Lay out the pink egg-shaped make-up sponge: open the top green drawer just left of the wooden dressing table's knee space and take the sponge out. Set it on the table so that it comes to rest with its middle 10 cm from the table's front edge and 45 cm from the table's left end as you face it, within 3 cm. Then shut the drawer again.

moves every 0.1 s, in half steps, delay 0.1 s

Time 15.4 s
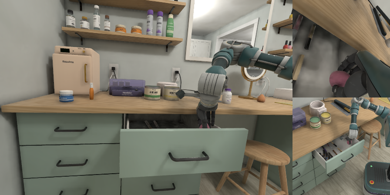C509 R565554382517598496521500598033t515523624i521570625m504571625r488565622l473568609e600468412

hold
hold
R500472494500496500500t500503500
R501442489501490502500
R504410484501486504500
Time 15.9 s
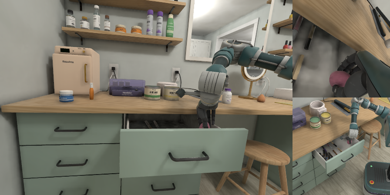C509 R565551381517598496519500598033t515523624i521569625m504571625r488565622l473567609e600467412

R503396482503484503500i500498500m500498500r500499500l500499500
R499388484503482503500e535432485
R490390486501478504500t500504500i500497500e540418473
R464404498501472504500r500499500l500499500e534432473
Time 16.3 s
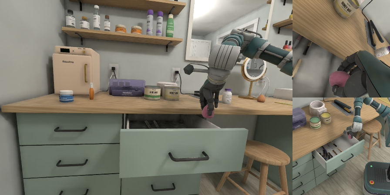C509 R565530379514599500507499600032t515523624i521569625m504570626r488564622l473566609e607455411

R436424511502466506500t500504499m500498499e520464484
R412458526504462507500t500505499i500496499m500497499r500498500l500498500e501498496
R400480536504462507500e490512503
R394494538504462507500e481524508
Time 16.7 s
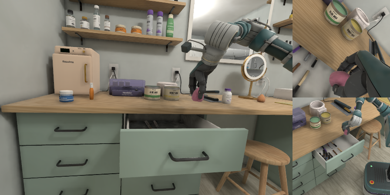C509 R548517383510599504480497598029t515524624i521568625m504569625r488562622l473565609e610447407

R394498538503460510500e479534513
R394500538503460510500e479538515
R395500540503462510500e480534510
R394498538503462510500
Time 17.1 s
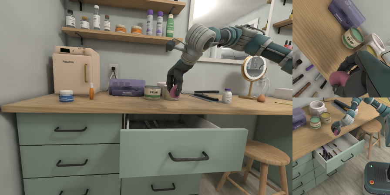C509 R526517391503600508455495589029t515525624i521567625m504569625r488562622l473564609e606453409

R394498538503460510500
R395500540503460510500
R395500540503460510500
R395500540503462510500
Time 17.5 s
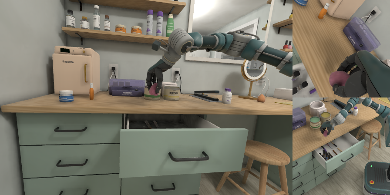C509 R505516399496600509433491573029t515525624i521567625m504569625r488562622l473564609e601460409

R394500538503462511500
R394502538503462511500
R396506537503464510500
R410520533502470508500
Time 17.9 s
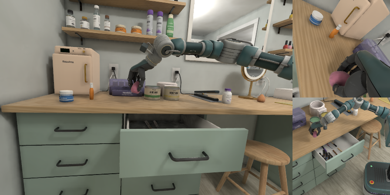C509 R483516407488599508417486554029t515525624i521567625m504569625r488562622l473564609e593470405

R426538526502480506500e449578455
R453552516501490504500e462576465
R473556508
R490548503
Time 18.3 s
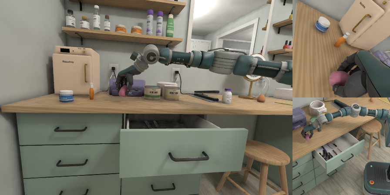C509 R472524411486599508412484545029t515525624i521567625m504569625r488562622l473564609e586481399

R498536499i500498500
R501520498501500502500t500499500i500503500m500503500r500506501l499506501
Rt500490500i500512500m500511500r500515501l499514501
Rt500484500i500517500m500515500r500518500l499518500
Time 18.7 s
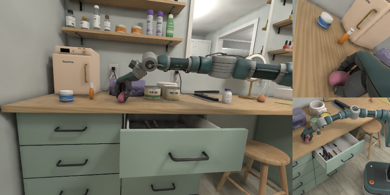C509 R471530411485599508412483545033t515523624i521570625m504571625r488566622l472568610e584486398

Rt500485500i500514500m500513500l500517499
Rt500492500m500507500r500511499l501510499
Ri500502500l501505499
hold
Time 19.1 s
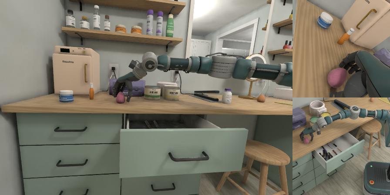C509 R471530411485598508412483545063t515508624i521586625m504586625r488585622l472588609e585486398

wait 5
R503498497
hold
hold
hold
R501470498
R503442497
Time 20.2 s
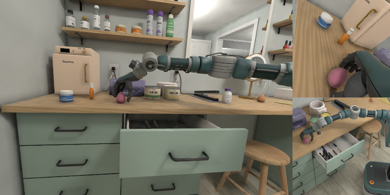C509 R472530411485598508412483545063t515508624i521586625m504586625r488586621l473588609e585486399

R508414491500502500500
R514414485500504500500t500503500i500498500m500497500r500497500l500497500
R531438464499510502500t500509500i500492500m500492500r500492500l500491500
R548472444497518505500t500512500i500488500m500488500r500488500l500488500e534474544
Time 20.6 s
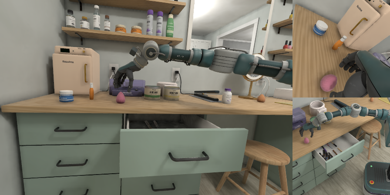C509 R473514410484598508413483547060t515509625i521584626m504584625r488585621l473586609e587476398

R564496429497524505500t500511500i500488500m500488500r500488500l500488500e537478545
R571508418496526507500t500500499i500499500m500499500r500494500l500495500e529480535
R575516411496528507500t500502500i500498500m500499500r500495500l500496500e523478520
R577522408496530507500t500501500i500496500m500497500r500498500
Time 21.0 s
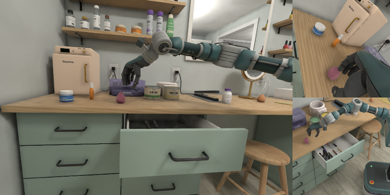C509 R486513395481598509423479561041t515519624i521574626m504574625r488572622l473574609e594471407

R577522408495530506500t500504500m500495500r500498500
R577520408495530506500t500505500m500496500
R577520408495530506500i500498500m500499500
R577520408495530506500t500502500i500499500m500499500
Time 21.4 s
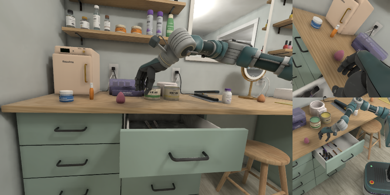C509 R501516378477597510439478576032t515523624i521569626m504570625r488570622l473572609e594468405

R577522408495530506500
R577520408496532507500i500501500
R576520406496532507500
R576520406495530506500
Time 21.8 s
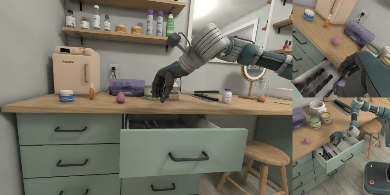C509 R515520363474596512455477586030t515524624i521569626m504569625r488570622l473572609e591467399

R575526409495528506500
R575534411498528507500e463514432
R568554419500526506500e464518429
R555576433500520508500e467526431
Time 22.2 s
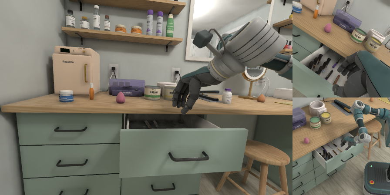C509 R530524345472595515474478594030t515524624i521570626m504569625r488570622l473572609e584468387

R537596456502514508500
R521604479507506508500e473564464
R508592493506502507500e479566479
R504570499e486554489
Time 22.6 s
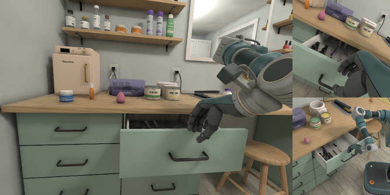C509 R538544336467592521486474595031t515524624i521570626m504569625r488570622l473572609e577480375

R502540499502500501500
R502518499
hold
hold
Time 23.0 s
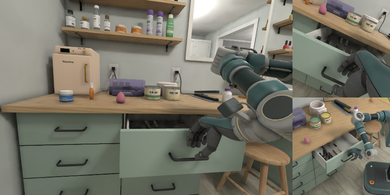C509 R538552336466591522486472595031t515524624i521570626m504569625r488570622l473572609e576484374

hold
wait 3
R500516513502500501500e500514508
R497534526504500501500e500528515
R497546532504500501500e501542523
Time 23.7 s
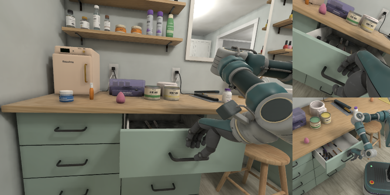C509 R538555338466591523486471595031t515524624i521570626m504569625r488570622l473572609e576486375

R497544530507500502500e501538516
R498544534509500502500e501536516
R497540539509500502500t500502500i500496500m500498500r500497500l500497500e503530516
R495526552515502500500t500505500i500494500m500495500r500495500l500495500e503508510
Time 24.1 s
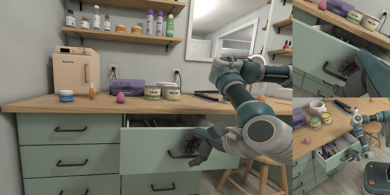C509 R537562344465590527486466593030t515524624i521569626m504568625r488570622l473572609e576492377

R492518565523502499500i500494500r500495500l500495500
R489504576529502500500t500504500i500494500m500496500r500495500l500495500
R489502581532502501500t500504500i500494500m500496500r500495500l500495500
R489502583532502501500t500504500i500494500m500496501r500495500l500495500e501486502
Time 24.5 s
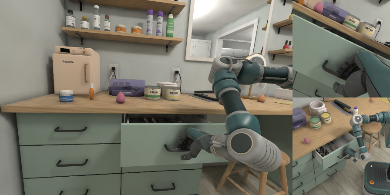C509 R535566359466583545488449585015t515530624i521561626m504558625r488562621l473564609e576492379

R488502585530502502500t500504500i500494500m500496501r500496500l500495500
R488500585528502502500t500504500i500494500m500496501r500497501l500495500
R488500585526502503500t500504500i500493499m500496500r500497501l500495500
R488498585526500503500t500505500r500497501l500495500e507504523
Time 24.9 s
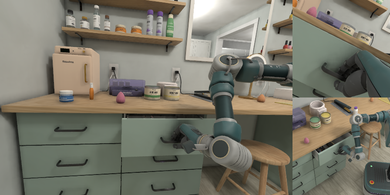C509 R533566374465573559489434575004t515534624i521554626m504552625r488554621l473559609e576491380

R489498583524500503500t500505500r500497501l500495500e508508527
R492500569520500502500t500503500i500499500e507510523
R493498552515500502500t500507497i500497499m500501500r499496500l500494500e505510515
R494498537511500503500t501514494i500494497m500498499e504512513
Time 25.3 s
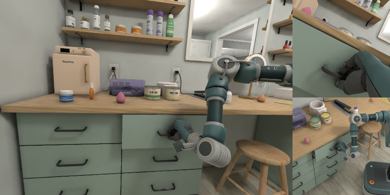C509 R530566390464562570491423563000t515538624i521550625m504549624r488550622l472552609e578492385

R496498528507500502500t501513495r500497500e504510513
R499498523504500501500t502514495i499494497e504508513
R499496523504500501500t502515494i499493497m500498499e507504515
R499498523504500501500t502517494i499492497e507504517
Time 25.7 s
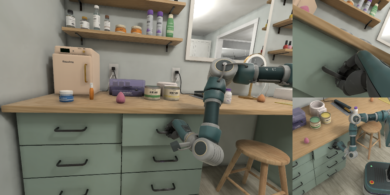C509 R529566395464559573491420560000t515540623i521549624m504548624r488547622l472549609e579494387

R498498521504500501500e507504517
R498494515m500498499
hold
Rm500497499
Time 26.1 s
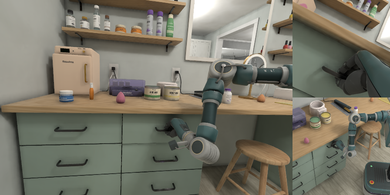C509 R529566400464557574492419558000t515541623i521550625m504548624r488547622l471551610e580495390

Ri499490496
R501498489t503516493
Rt501508497i499495498m500499499l501498499
R500498487t499500500i499500500m500501500l500500501
R503498489t500499500i499501500r500501500l500501500
Rt500499500i500501500m500502500r500502500
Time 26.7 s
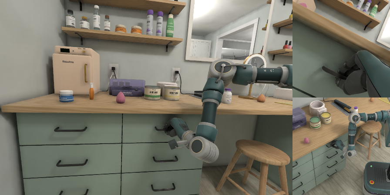C509 R529566400463557574491419558000t514540624i521553626m504549624r488547622l470553611e580494389

R502498491t500498500i500501499m500503500r500503500l502499499
Rt500498500i500502499m500504500r500504500l500503500
Rt500490500i500510500m500512501r500512500l501512499
R500500494t500485501i500517500m500512501r500516500l502520498
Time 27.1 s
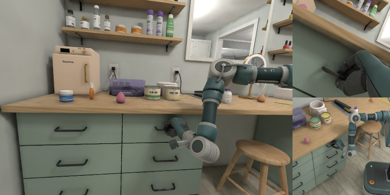C509 R529565399463557574491419558001t514537624i521555625m504552624r488551622l471556611e580494389

Rt500488501i500515500m500513501r500512500l502514498
Rt501494501i500507500m500509501r500509500l501508499
Rt501499500r500506500l500501500
Ri500499500m500503500
